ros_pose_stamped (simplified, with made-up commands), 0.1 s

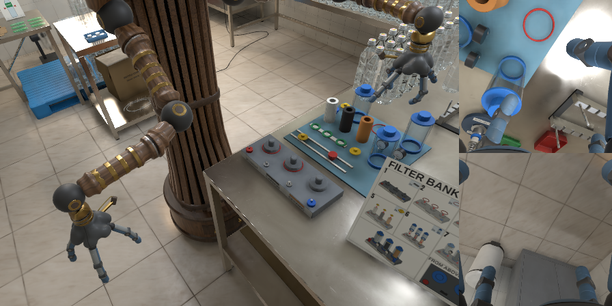R 625 -553 -6, 0 0 -100, 99 -17 0, 195, tips 0 -110 179, 109 0 179, 0 109 179, -109 0 179. L 662 672 209, 0 0 -100, -100 9 0, 94, tips 0 64 179, 146 0 158, 0 -50 179, -146 0 157. Base. Camera 1322 -325 924, -68 26 -69, 43 90 -8
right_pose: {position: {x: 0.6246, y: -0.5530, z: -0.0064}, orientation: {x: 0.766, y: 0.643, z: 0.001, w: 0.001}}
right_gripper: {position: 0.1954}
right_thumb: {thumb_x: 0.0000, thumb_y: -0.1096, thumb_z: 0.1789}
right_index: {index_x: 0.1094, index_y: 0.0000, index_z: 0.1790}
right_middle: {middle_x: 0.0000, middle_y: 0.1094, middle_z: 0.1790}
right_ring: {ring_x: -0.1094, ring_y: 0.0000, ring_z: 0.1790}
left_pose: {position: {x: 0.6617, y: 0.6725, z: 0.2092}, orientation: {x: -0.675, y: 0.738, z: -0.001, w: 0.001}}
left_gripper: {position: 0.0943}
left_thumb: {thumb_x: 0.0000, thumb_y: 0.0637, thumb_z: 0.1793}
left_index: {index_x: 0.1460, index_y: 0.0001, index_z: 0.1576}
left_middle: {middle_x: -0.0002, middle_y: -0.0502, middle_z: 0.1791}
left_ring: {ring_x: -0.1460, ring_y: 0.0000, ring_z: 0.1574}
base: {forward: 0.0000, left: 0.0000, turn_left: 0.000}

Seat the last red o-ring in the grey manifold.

right_pose: {position: {x: 0.6249, y: -0.5528, z: -0.0065}, orientation: {x: 0.766, y: 0.643, z: 0.001, w: 0.001}}
left_pose: {position: {x: 0.6591, y: 0.6783, z: 0.2066}, orientation: {x: -0.806, y: 0.592, z: -0.001, w: 0.001}}
left_gripper: {position: 0.0715}
left_thumb: {thumb_x: 0.0000, thumb_y: 0.0507, thumb_z: 0.1793}
left_index: {index_x: 0.1456, index_y: 0.0002, index_z: 0.1581}
left_middle: {middle_x: -0.0002, middle_y: -0.0372, middle_z: 0.1681}
left_ring: {ring_x: -0.1456, ring_y: 0.0000, ring_z: 0.1579}
base: {forward: 0.0001, left: 0.0000, turn_left: 0.000}
